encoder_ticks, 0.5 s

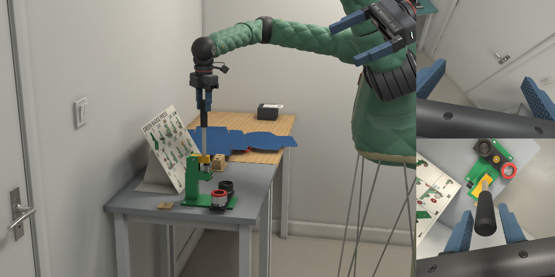R joints 97 34 -95 111 -86 86 -156, 700 -38 371, 1 1 -100, -79 62 0, 38. L joints 154 9 72 128 90 96 -104, 219 763 703, 88 24 -40, 41 -82 41, 110. Torso joints 806. Base. Camera 235 1937 842, 21 -94 -28, -98 -22 -1
3147,2439,971,3311,1071,3030,278,38,3804,2154,2864,3504,3075,3139,867,110,806,0,0,2048

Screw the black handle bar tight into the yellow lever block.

3147,2439,971,3310,1072,3031,308,0,3804,2154,2864,3504,3075,3139,867,110,806,0,0,2048
